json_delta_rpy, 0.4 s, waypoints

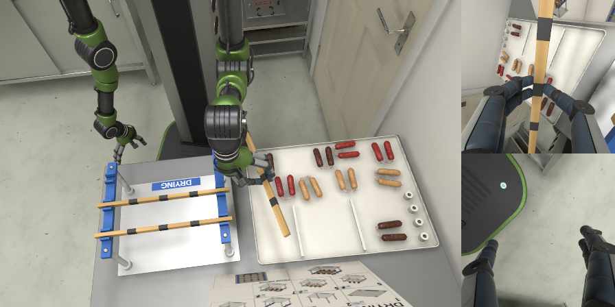R 145 -272 482, 14 -10 -99, 81 -57 17, 126, tips 0 -75 146, 12 74 147, -12 74 147. L 444 352 993, -7 62 -78, 44 -68 -58, 11, tips 0 14 145, 12 -14 147, -12 -14 146. Base. Camera 845 383 1820, -48 -13 -87, -16 98 -6

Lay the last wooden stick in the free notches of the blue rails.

{"right": {"position": {"x": 0.3, "y": 0.0, "z": 0.0}, "thumb": {"thumb_x": 0.0, "thumb_y": 0.1, "thumb_z": 0.0}, "index": {"index_x": 0.0, "index_y": -0.1, "index_z": 0.0}, "middle": {"middle_x": 0.0, "middle_y": -0.1, "middle_z": 0.0}}, "left": {"position": {"x": 1.2, "y": -60.5, "z": 23.7}, "rotation": {"roll": 15.5, "pitch": 5.6, "yaw": -23.2}, "grip": 0.00, "thumb": {"thumb_x": 0.0, "thumb_y": -10.9, "thumb_z": -4.7}, "index": {"index_x": 0.0, "index_y": 9.0, "index_z": -3.4}, "middle": {"middle_x": 0.0, "middle_y": 8.3, "middle_z": -2.7}}, "base": {"forward": 0.0, "left": 0.1, "turn_left": 0.0}}
